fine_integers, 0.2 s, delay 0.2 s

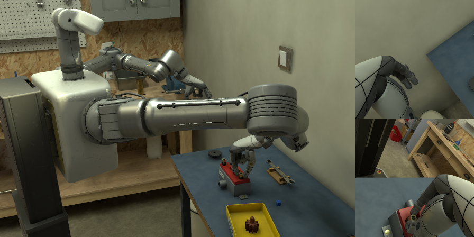R 483 -280 85, 0 0 -100, -41 91 0, 3, tips 16 37 134, 17 65 135, 7 48 70, -11 45 62. L 602 127 183, 0 0 -100, -95 31 0, 69, tips 12 -8 134, 25 -93 136, 7 -93 135, -11 -43 71. Base. Camera -232 -1016 692, 50 78 -37, 83 -55 -4
48278,-27965,8484,6626,-30706,-15,311,1632,3681,13379,1716,6468,13539,711,4756,6989,-1061,4452,6180,60233,12702,18257,18488,-25383,-12,6857,1164,-834,13417,2543,-9324,13560,687,-9298,13549,-1086,-4345,7099,0,0,0

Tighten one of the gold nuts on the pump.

48320,-27884,8441,19632,-24547,50,876,1526,3247,13380,1712,6649,13546,706,4750,6993,-1058,4501,6118,60323,12758,18190,18485,-25379,-15,6886,1132,-850,13416,2541,-9341,13559,684,-9316,13551,-1085,-4326,7060,-3,-7,-6
